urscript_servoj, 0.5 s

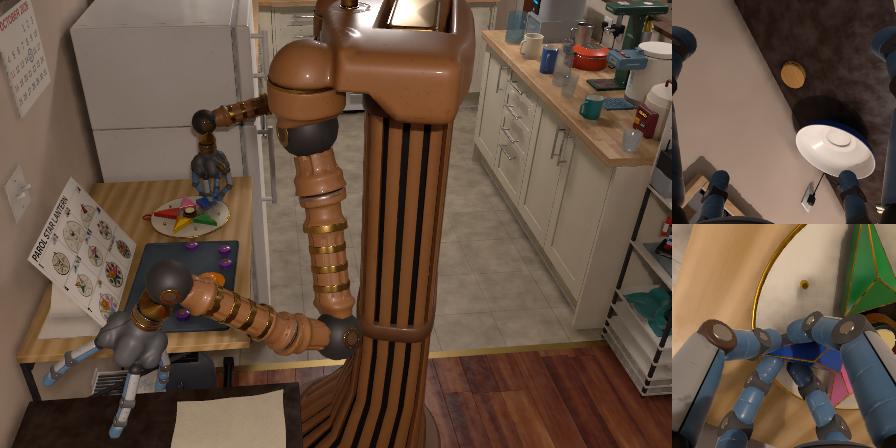R joints 77 60 -107 103 57 -83 30, 562 -413 47, -2 1 -100, 100 4 -2, 21, tips 0 -17 177, 23 -6 178, -5 23 179, -16 1 177. L joints -49 -23 101 132 41 -101 8, 413 625 246, 52 12 -85, -69 -53 -50, 195, tips 0 110 179, 110 0 179, 0 -110 179, -110 0 179. Torso joints 543. Base. Camera -168 1426 1192, 13 -83 -55, -99 -16 0
servoj([1.3505, 1.0409, -1.8590, 1.7998, 0.9979, -1.4557, 0.5287]) # right
rq_move(228) # right
set_thumb([0.000, -0.017, 0.177]) # right
set_index([0.023, -0.006, 0.178]) # right
set_middle([-0.005, 0.023, 0.179]) # right
set_ring([-0.016, 0.001, 0.177]) # right
servoj([-0.8635, -0.4074, 1.7659, 2.3087, 0.7096, -1.7646, 0.1429]) # left
rq_move(0) # left
set_thumb([0.000, 0.110, 0.179]) # left
set_index([0.110, 0.000, 0.179]) # left
set_middle([0.000, -0.110, 0.179]) # left
set_ring([-0.110, 0.000, 0.179]) # left
set_torso([0.543])
set_base([0.000, 0.000, 0.0000])

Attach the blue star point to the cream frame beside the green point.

servoj([1.3495, 1.0198, -1.8766, 1.7694, 0.9763, -1.4307, 0.5162]) # right
rq_move(247) # right
set_thumb([-0.001, -0.011, 0.173]) # right
set_index([0.017, -0.003, 0.176]) # right
set_middle([-0.002, 0.018, 0.177]) # right
set_ring([-0.008, -0.006, 0.172]) # right
set_base([0.000, 0.000, 0.0003])
